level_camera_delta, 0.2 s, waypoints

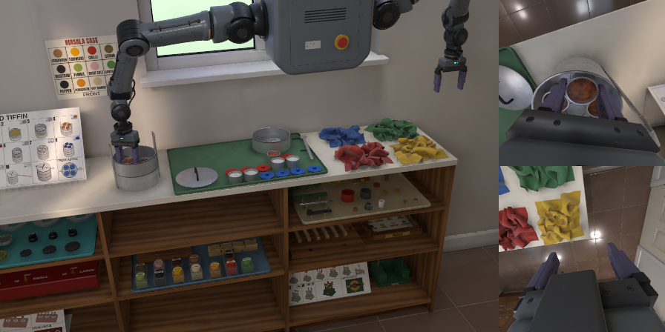R 776 697 2006, 0 100 0, 98 0 22, 94. L -502 866 1785, 0 100 0, -97 0 26, 55. Base. Camera 1822, -2 45 89, 100 4 0

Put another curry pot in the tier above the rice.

R500500500 L500515500500500500490 B500500500
